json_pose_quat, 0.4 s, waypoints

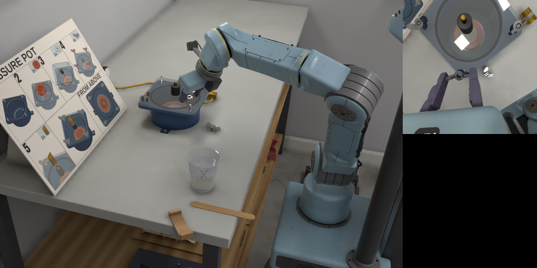R 454 85 121, 41 -24 -88, -50 -87 0, 41. Camera 132 1173 732, 22 -81 -55, -96 -29 3
{"arm": {"position": [0.454, 0.085, 0.121], "rotation": [0.063, 0.937, -0.251, 0.236], "gripper": 0.041}}

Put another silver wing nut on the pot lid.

{"arm": {"position": [0.455, 0.085, 0.118], "gripper": 0.031}}
